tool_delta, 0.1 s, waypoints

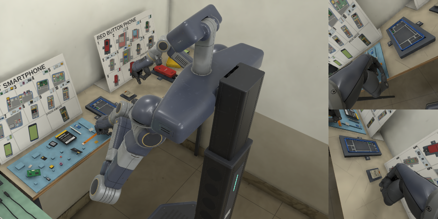R -85 1002 1403, 0 100 0, -100 0 -4, 0, tips 21 44 80, 17 48 125, 6 44 74, -10 40 66, -22 39 60. L -207 1064 1085, -2 100 2, 85 2 -52, 1, tips 18 -35 106, 18 -58 107, 6 -44 68, -10 -40 61, -21 -40 55. Base. Camera 1078, 2 64 77, 100 -4 0

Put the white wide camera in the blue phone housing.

R501500500500499501500t500500500i500501500m500500500r500500500l500500500 L501500497500499502499t500497498i501504498m500500497r500500499l501500500 B501500500
